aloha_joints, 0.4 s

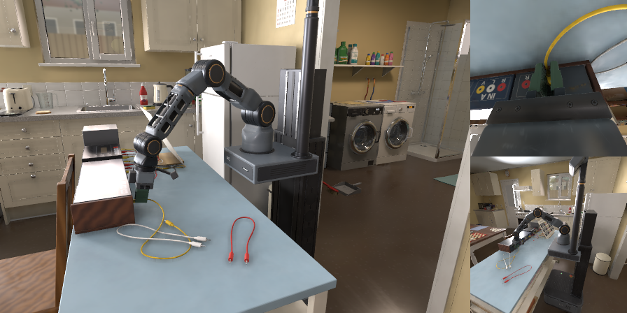R joints -17 51 86 -7 32 24, 594 150 50, 19 -1 -98, 3 100 -1, 11. Torso joints 527. Base. Camera 704 1126 472, -41 -87 -28, -90 43 1
[-0.296, 0.899, 1.501, -0.123, 0.565, 0.423, 0.11, 0.527, 0.000, 0.000, 0.000]

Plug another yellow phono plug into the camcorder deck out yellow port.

[-0.298, 0.898, 1.504, -0.127, 0.560, 0.429, 0.00, 0.528, 0.000, 0.000, 0.000]
